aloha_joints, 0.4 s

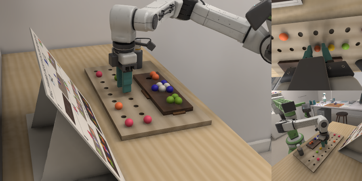R joints 33 107 -86 97 107 -92 46, 881 88 40, 0 0 -100, 32 -95 0, 35. Torso joints 196. Camera 954 1120 532, -10 -89 -44, -99 10 1
[0.582, 1.862, -1.510, 1.687, 1.870, -1.597, 0.797, 0.37, 0.196]

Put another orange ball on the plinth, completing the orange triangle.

[0.582, 1.850, -1.519, 1.694, 1.855, -1.589, 0.802, 0.21, 0.196]
